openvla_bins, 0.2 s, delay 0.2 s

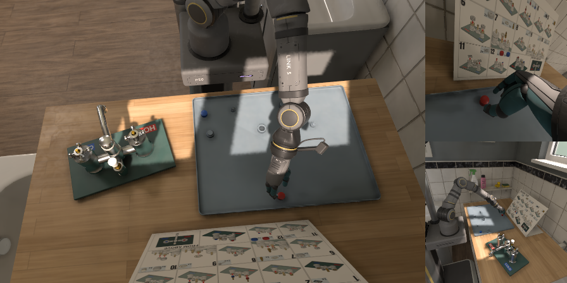R 181 129 723, 29 59 76, -65 70 -29, 18, tips 13 18 104, 12 61 105, 5 36 62. Base. Camera 1600, -3 -41 -91

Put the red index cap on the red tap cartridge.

129 136 135 128 128 128 55 128 128 128 128 128 128 128 128 128 128 128 128
